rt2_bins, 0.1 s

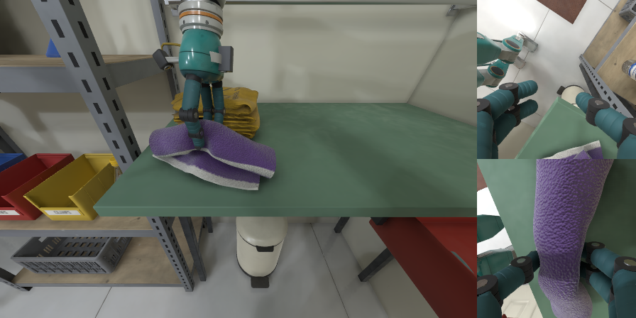R 441 107 926, -24 2 -97, 97 -9 -24, 25, tips 0 -22 146, 12 19 146, -12 20 147. L 285 304 968, -6 -6 -100, 81 58 -8, 40, tips 0 29 145, 12 -28 146, -12 -28 147. Base. Head 8 35. Camera 195 12 1056, 81 11 -57, 14 -99 0

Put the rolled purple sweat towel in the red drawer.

0 128 128 132 128 128 128 208 128 128 128 128 128 128 128 128 128 128 128 128 128 128 128 173 128 128 128 128 128 128 128 128 128 128 128 128 128 128
